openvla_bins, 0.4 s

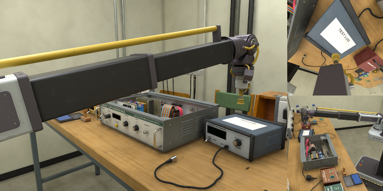R 330 27 745, 3 98 19, 100 -3 0, 40. Camera 337, -3 -98 -19

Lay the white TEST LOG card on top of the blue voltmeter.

113 114 116 128 128 128 255
